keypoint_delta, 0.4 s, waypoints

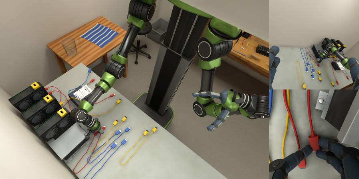R -172 1056 362, 2 100 5, -94 0 33, 7, tips 0 -11 143, 12 15 147, -12 10 144. L 331 588 300, -91 29 -29, -39 -34 86, 126, tips 0 75 145, 12 -74 147, -12 -74 147. Base. Camera 1934, 6 83 55, 100 -7 0

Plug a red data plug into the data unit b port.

R500480500494499502507499498t500528483i500470484m500479489 L499500499501501500501501500 B500500500
